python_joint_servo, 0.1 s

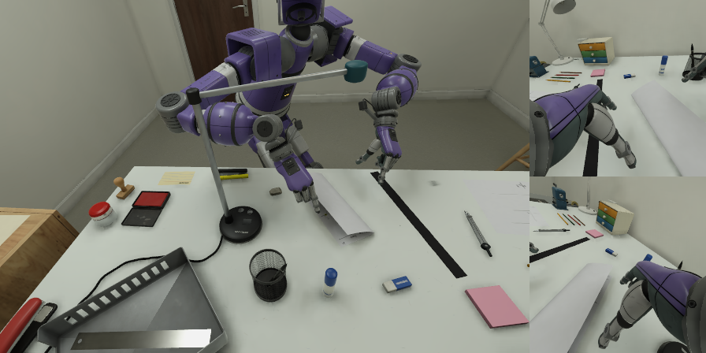R joints 32 80 -6 126 52 -58 65, 480 -324 89, 7 23 -97, 96 -29 0, 71, tips 15 -12 123, 15 104 124, 7 43 74, -10 40 66. L joints 104 25 -82 102 49 -54 75, 533 -100 83, -13 -44 -89, -96 29 0, 64, tips 15 8 124, 15 -98 126, 6 -44 74, -10 -40 66. Torso joints 315. Camera 817 -687 602, -62 42 -66, 61 78 -8
right.servo_j([0.559, 1.405, -0.111, 2.191, 0.913, -1.008, 1.133])
right.gripper.move(0.071)
right.move_thumb(0.015, -0.012, 0.123)
right.move_index(0.015, 0.104, 0.124)
right.move_middle(0.007, 0.043, 0.074)
right.move_ring(-0.010, 0.040, 0.066)
left.servo_j([1.811, 0.442, -1.433, 1.787, 0.851, -0.940, 1.306])
left.gripper.move(0.064)
left.move_thumb(0.015, 0.008, 0.124)
left.move_index(0.015, -0.098, 0.126)
left.move_middle(0.006, -0.044, 0.074)
left.move_ring(-0.010, -0.040, 0.066)
torso.move(0.315)

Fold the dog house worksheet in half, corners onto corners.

right.servo_j([0.559, 1.405, -0.111, 2.191, 0.912, -1.008, 1.134])
right.gripper.move(0.070)
right.move_index(0.015, 0.105, 0.124)
right.move_middle(0.007, 0.043, 0.073)
right.move_ring(-0.010, 0.040, 0.065)
left.servo_j([1.811, 0.419, -1.444, 1.828, 0.807, -1.006, 1.352])
left.gripper.move(0.058)
left.move_thumb(0.015, 0.004, 0.124)
left.move_index(0.015, -0.097, 0.126)
left.move_middle(0.006, -0.043, 0.074)
